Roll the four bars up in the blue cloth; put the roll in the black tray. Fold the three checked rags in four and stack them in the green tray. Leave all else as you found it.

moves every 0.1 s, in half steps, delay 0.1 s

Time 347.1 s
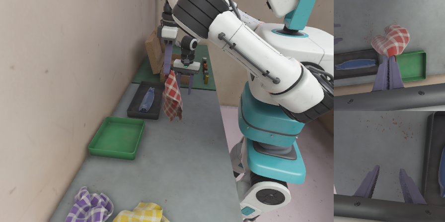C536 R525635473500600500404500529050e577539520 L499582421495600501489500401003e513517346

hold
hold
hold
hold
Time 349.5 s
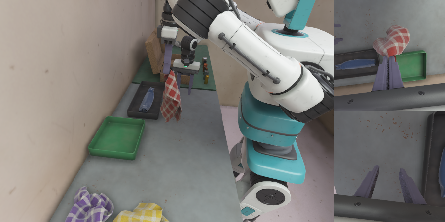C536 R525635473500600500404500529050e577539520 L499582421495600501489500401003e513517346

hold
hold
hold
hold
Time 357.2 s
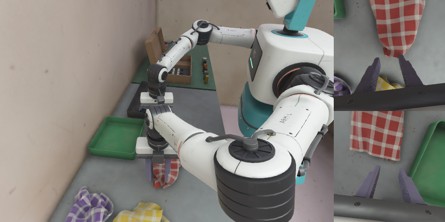C536 R490645408500600500400500494047e536553463 L495647345500600500600500503045e525553281

L500500500500496500500
hold
L500500500
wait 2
R504490515496500500500
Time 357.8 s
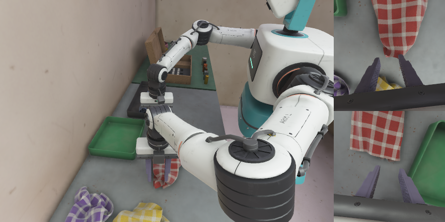C536 R490645408500600500400500493047e536553463 L495647345500600500600500506045e525553281

R511482531492500501500
R518470554488500501500
R525464567484500500500
R525464565482500502500e543478605
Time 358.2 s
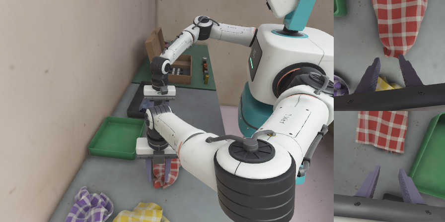C536 R493640417499600493400499493047e538551474 L495647345500600500600500506045e525553281

R526468557480500502500e546484594
R525476545480502500500 L502500502500498500500
R522482535478502502497 L504500504500494500500
R521484530474502501500 L505500511500490500500
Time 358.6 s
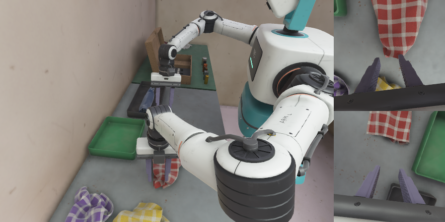C536 R499634428497598478400496495047e548547495 L495647345500600500600500507045e525553281

R521484528472504501500 L506500517500488500500
R521486527470504501500 L510502521500484500500
R523488525468504500500 L511502525500480500500
R523488525466506498500 L515502530500476500500
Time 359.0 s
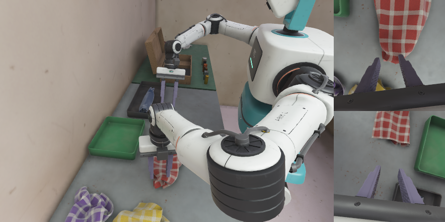C536 R503630434495590458400494498044e560552510 L497648349500600500598500518045e523553283

R523488525466506498500e565530547 L516502534500472500500
R524488523466506500500 L516502536500470500500
R520488518466506500500 L516502538500468500500
R520490518466504498500 L520502540500466500500
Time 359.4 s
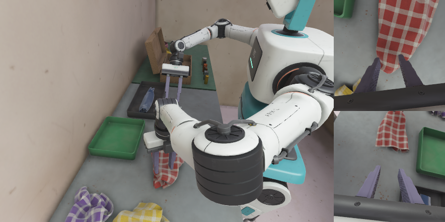C536 R508628439493577436400494505044e574560521 L500648356500600500592500539045e519554288

R518492518468504496497 L519502542502464500500e476494534
R516492516472504497500 L519502544502464500500e476496536
R515492512474504499500 L519502546500462500500
R513496509478504498500 L523502547500460500500
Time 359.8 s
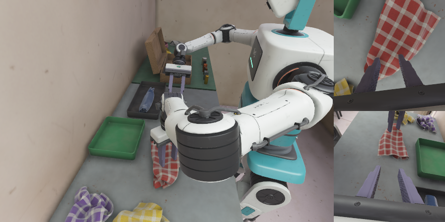C536 R512626443491561421400497509044e584567525 L504648366500600500579500562045e513553295

R511496507482502498500 L521502547500460500500
R508496505488502499500 L521502547500462500500
R504498504492502499500 L521502547500462500500
R502500502496500500500 L521502545502462500500
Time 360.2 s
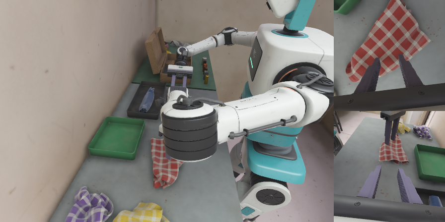C536 R514625444490551414401500511041e589571526 L509649376500600499557501582045e508555305

L519502542502462500500
L518502540500464500500
L518502540500468500500e485504543
L518502538500470500500e488500539
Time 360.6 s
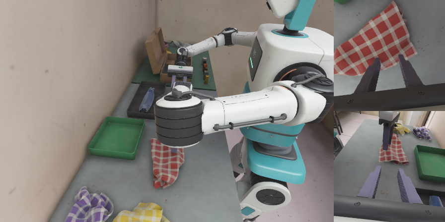C536 R514625444490550414401500511041e589571526 L513649385500600500533500594045e504557314

R500500500 L516502534500472500500
L513502530500474500500
L511500527502478500500
L509500523502482500500
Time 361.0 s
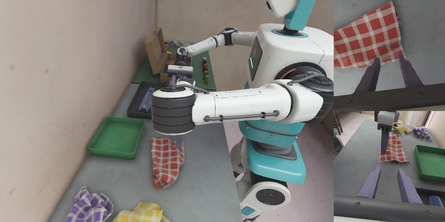C536 R514625445491550414401500511041e589571526 L516650392500600499513501599045e502558322

L508502519500486500500
L505502513500490500500
L505500507500494500500
L502500502
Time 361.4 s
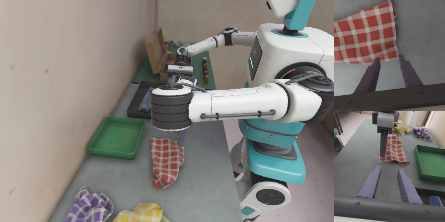C536 R514625445491550414401500511041e589571526 L518650396500600500503500600045e501559327

hold
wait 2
L500508500
L502516500500498500500
L504528498
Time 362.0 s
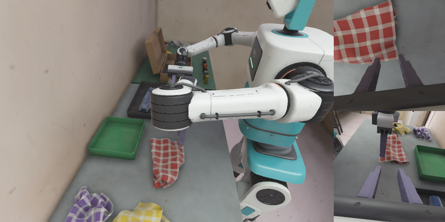C536 R514625444490550414401500511041e589571526 L518651396500600500503500600045e501560327

L504534498500498500500
L502532498
L502526498
L502518500
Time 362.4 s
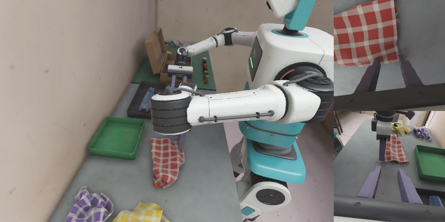C536 R514625444491550414401500511041e589571526 L519657396500600500501500600045e501564328

L500510500
L498506500
L498506500500498500500
hold
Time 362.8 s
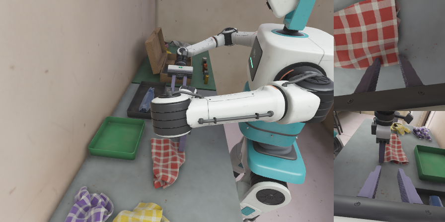C536 R514625445490550414401500511041e589571526 L519660396500600500501500600045e502565328

hold
L500504500500500500490
L500504498500500500490
hold
hold
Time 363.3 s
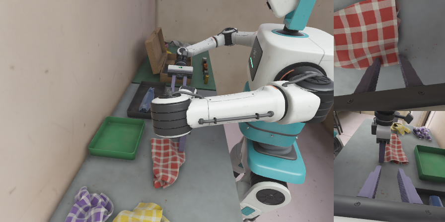C536 R515625444490550414401500511041e589571526 L519660396500600500500500600046e502565328

L500504500500500500503
hold
L500504498500500500496
hold
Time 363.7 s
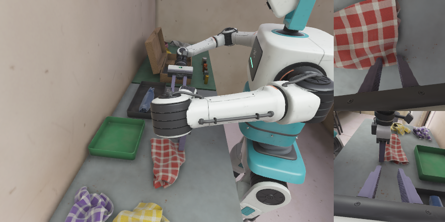C536 R515625444491550414401500511041e589571526 L519660396500600500500500600038e502565328

hold
hold
hold
hold
L500504498500500500491
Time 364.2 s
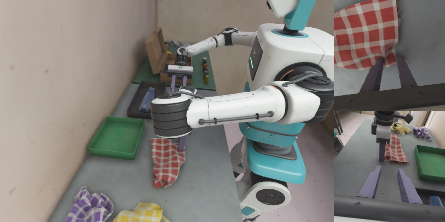C536 R515625444490550414401500511041e589571526 L519660396500600500500500600033e502565328

L498504496
L498504496500500500495
L499504494
L500504496500500500492
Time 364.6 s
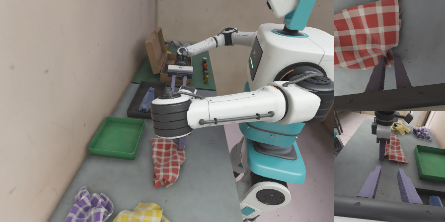C536 R515625444490550414401500511041e589571526 L519660396500600500500500600020e502565327

L501504494
L501504494500500500494
L499504492500500498494
hold
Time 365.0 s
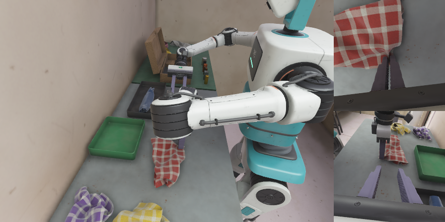C536 R515625445490550414401500511041e589571526 L519660395499600500500500600004e502565326

L500504496498500500500
hold
hold
L498494496500504500500
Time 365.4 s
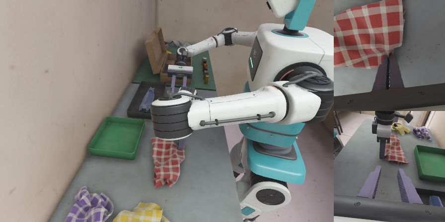C536 R515625445490550414401500511041e589571526 L518660394500600500501500600003e502565326

L497484494500508500500
L493466491500514500495e500470486
L489450489500518500500e500458480
L488438485500524500500
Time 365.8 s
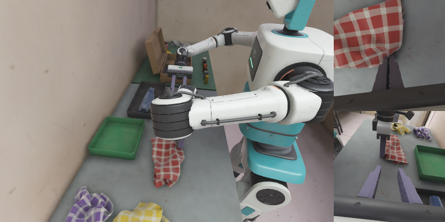C536 R514625444491550414401500511041e589571526 L518656393500600500507500600003e502562324

L486430484498528500500
L486426484498530500500
L484424484500532498500
L486424484500532498500
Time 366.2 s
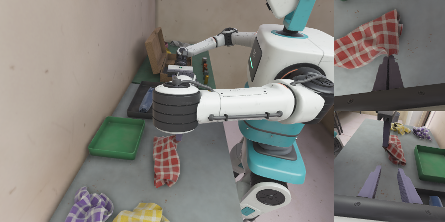C536 R514625444491550414401500511041e589571526 L515641390499600500526500597002e503553319

L486426484500530500500
L485428486498528502500
L485428488498528502500e512458485
L485424488500528502500
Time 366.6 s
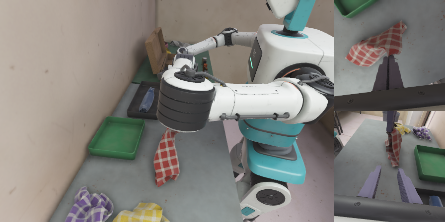C536 R514625444491550414401500511041e589571526 L511625386499600500547500588002e506545312

L487422487500530504500
L487420487499530506500
L487420487499530508500
L487424489499530508500
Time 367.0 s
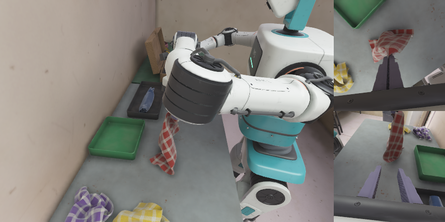C536 R514625444491550414401500511041e589571526 L509608384496600501566502575002e509537308

L487428491497530506500
L487434494497530506500
L488440497497528506500
L490444499497528506500
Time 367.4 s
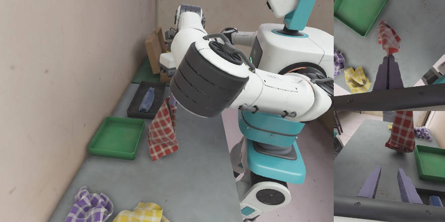C536 R514625444491550414401500511041e589571526 L506592382491600501581506558002e512532306

L490448501497530506500e508476505
L490452503497530508500
L490452503495530508500
L491452505495532508500
